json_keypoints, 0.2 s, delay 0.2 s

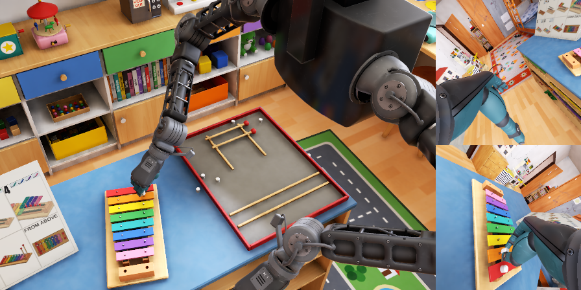R 461 -223 73, 18 -25 -95, 88 48 4, 1, tips 15 35 124, 16 59 125, 7 45 63, -10 42 56. L 429 318 239, 0 0 -100, -100 0 0, 96, tips 15 12 123, 21 -106 124, 4 -106 125, -13 -107 122. Camera 716 664 1171, -36 -61 -71, -86 50 1
{"right": {"points": [439.7, -193.2, 187.0, 451.5, -228.2, 72.3, 470.3, -218.0, 73.1], "thumb": [15.4, 35.3, 123.8], "index": [16.0, 58.7, 124.8], "middle": [6.6, 44.7, 62.8], "ring": [-10.1, 42.4, 55.8]}, "left": {"points": [428.9, 318.4, 358.9, 370.8, 318.4, 238.9, 486.8, 318.4, 238.8], "thumb": [15.1, 12.0, 123.1], "index": [21.1, -105.6, 124.2], "middle": [4.0, -106.2, 125.3], "ring": [-12.5, -106.9, 121.5]}}

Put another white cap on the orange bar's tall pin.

{"right": {"points": [437.0, -192.6, 182.2, 452.2, -229.0, 68.4, 469.7, -219.4, 69.5], "thumb": [16.8, 46.4, 120.4], "index": [17.5, 48.0, 120.9], "middle": [6.6, 44.7, 62.7]}, "left": {"points": [429.1, 318.5, 358.9, 371.0, 318.5, 239.0, 487.0, 318.6, 238.8]}}
